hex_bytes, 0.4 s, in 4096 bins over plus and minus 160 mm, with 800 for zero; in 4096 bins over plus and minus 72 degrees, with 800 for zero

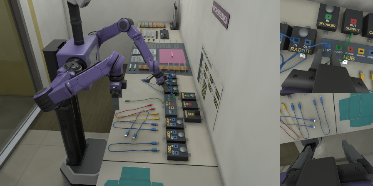R -108 621 890, 0 100 0, -6 0 -100, 94. L 195 854 1382, 49 87 -1, -7 3 -100, 28. Base. Camera 951, 0 54 84, 100 0 0

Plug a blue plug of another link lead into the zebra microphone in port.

8008008008008008000005DE4A158B8A661D978787800800800
